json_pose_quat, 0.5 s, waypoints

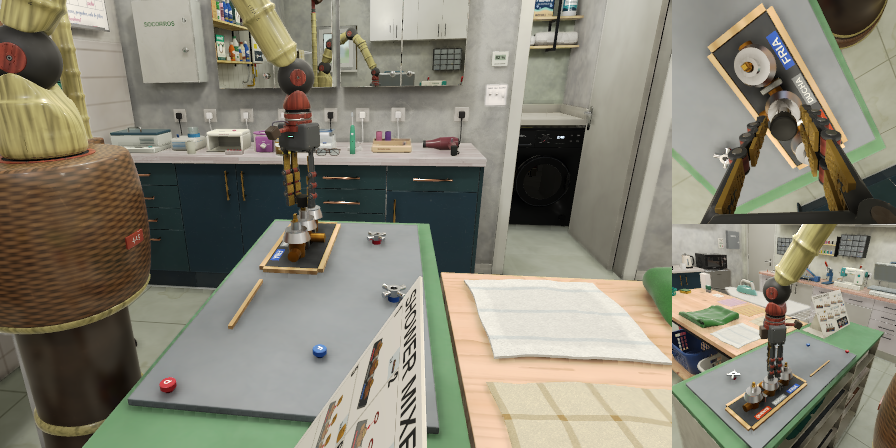R 544 180 1019, 1 0 -100, -87 50 -1, 44. Base. Camera 778 -817 1307, -14 93 -33, 99 14 -2
{"arm": {"position": [0.544, 0.180, 1.019], "rotation": [0.004, -0.500, 0.866, -0.004], "gripper": 0.044}, "base": [0.000, 0.000, 0.000]}

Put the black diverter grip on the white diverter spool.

{"arm": {"position": [0.544, 0.180, 1.034]}}
